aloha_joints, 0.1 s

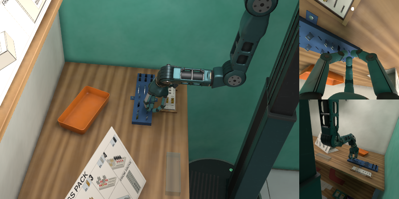R joints -7 -4 93 -31 -77 -86, 407 9 63, 18 19 -97, -20 97 16, 10, tips 0 -13 153, 12 7 152, -11 6 152. Torso joints 845. Base. Camera 266 1198 1292, 9 -71 -70, -98 -19 6
[-0.121, -0.066, 1.619, -0.542, -1.346, -1.498, 0.06, 0.000, -0.013, 0.153, 0.012, 0.007, 0.152, -0.011, 0.006, 0.152, 0.845, 0.000, 0.000, 0.000]

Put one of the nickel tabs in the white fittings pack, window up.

[-0.206, -0.026, 1.562, -0.531, -1.264, -1.587, 0.06, 0.000, -0.013, 0.153, 0.012, 0.006, 0.153, -0.011, 0.006, 0.153, 0.845, 0.000, 0.000, 0.000]
